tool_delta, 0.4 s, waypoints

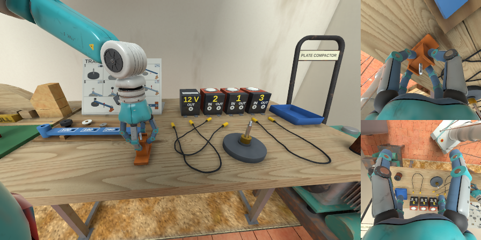R 420 -139 31, 0 100 0, -81 0 59, 126, tips 0 -73 123, 72 0 123, 0 72 123, -72 0 123. L -116 221 287, 0 100 0, -9 0 100, 43, tips 0 28 123, 21 0 123, 0 -29 123, -21 0 123. Base. Head 36 28. Camera 276, 0 47 88, 100 0 0

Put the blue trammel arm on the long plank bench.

R500500500 L508506437500500504520t500510500i517500500m500491500r484500500
